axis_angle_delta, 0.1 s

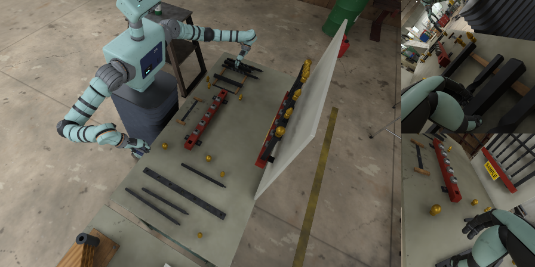R 302 -422 141, 0 0 -100, 82 57 0, 39, tips 12 14 105, 20 65 106, 6 65 105. L 427 513 26, 0 0 -100, 1 100 0, 18, tips 13 -24 104, 20 -54 106, 6 -55 105. Base. Camera 742 -714 1015, -23 49 -84, 88 47 4

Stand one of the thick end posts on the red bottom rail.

right position: 0.0 0.0 0.0; thumb: 0.0 -0.1 0.0; middle: 0.0 0.0 0.0
left position: 0.0 0.1 0.0; gripper: 0.0; thumb: 0.2 -2.1 -0.8; index: -0.2 1.2 -0.4; middle: 0.0 1.1 -0.5
base: 0.0 0.0 0.0
